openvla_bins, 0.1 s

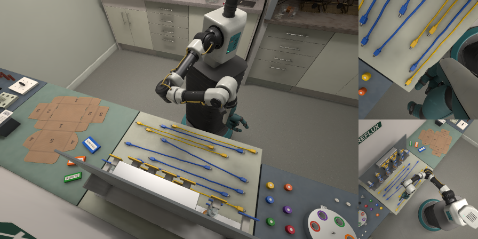R 292 41 741, 81 57 14, -44 43 79, 13, tips 15 27 124, 15 66 125, 6 44 74, -10 40 66, -22 39 60. Base. Camera 1679, -4 -57 -82

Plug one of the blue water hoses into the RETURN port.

128 129 129 141 143 131 37 128 128 128 128 128 128 128 128 128 128 128 128 128 128 128 128 128 128
